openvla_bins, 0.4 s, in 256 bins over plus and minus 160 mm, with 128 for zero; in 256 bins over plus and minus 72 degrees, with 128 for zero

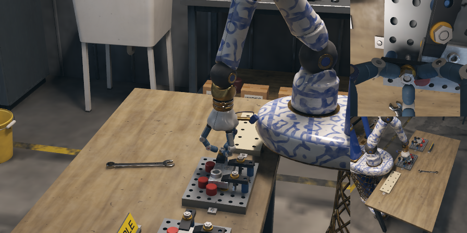R 142 107 1751, 2 89 45, -61 37 -70, 26, tips 0 -21 132, 18 11 132, -18 10 132. Base. Camera 944, -2 -90 -44

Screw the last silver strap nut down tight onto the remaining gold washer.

128 128 128 125 52 90 46 128 128 128 128 128 128 128 128 128 128 128 128
